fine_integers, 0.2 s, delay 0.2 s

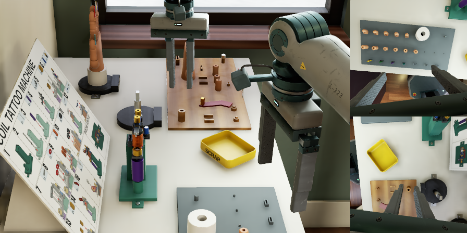R 573 -281 133, -2 8 -100, 92 -40 -5, 30. L 528 196 178, 0 0 -100, 0 -100 0, 128. Base. Camera 914 925 767, -23 -83 -50, -97 25 1
57317,-28079,13292,-25670,-16793,-441,3015,52788,19573,17783,-31410,-21,38,12800,0,0,0

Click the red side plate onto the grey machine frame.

54106,-33002,9346,-18304,-21864,-1635,2215,52778,19508,17786,-31413,-20,35,12800,0,-2,2
